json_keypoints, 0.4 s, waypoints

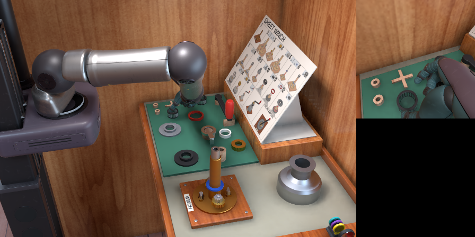R 427 302 62, -44 37 -82, 64 77 0, 35, tips 15 13 125, 15 81 125, 6 44 74, -10 40 66, -22 39 59. Base. Camera 206 -1041 954, 14 81 -57, 98 -19 -3
{"arm": {"points": [479.2, 258.2, 160.4, 409.0, 281.3, 61.9, 444.3, 323.1, 61.8], "thumb": [15.1, 12.5, 124.5], "index": [15.4, 81.0, 125.5], "middle": [6.0, 43.6, 74.4], "ring": [-9.9, 40.2, 65.9], "little": [-21.6, 39.0, 59.4]}, "base": [0.0, 0.0, 0.000]}

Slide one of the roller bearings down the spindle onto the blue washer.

{"arm": {"points": [470.6, 265.3, 128.5, 400.5, 288.6, 30.1, 435.6, 330.6, 30.3], "thumb": [15.2, 12.4, 124.5], "index": [15.5, 81.0, 125.5], "middle": [5.7, 43.4, 73.6], "ring": [-9.9, 40.4, 65.2], "little": [-21.2, 39.5, 59.0]}, "base": [-0.2, -0.2, 0.000]}
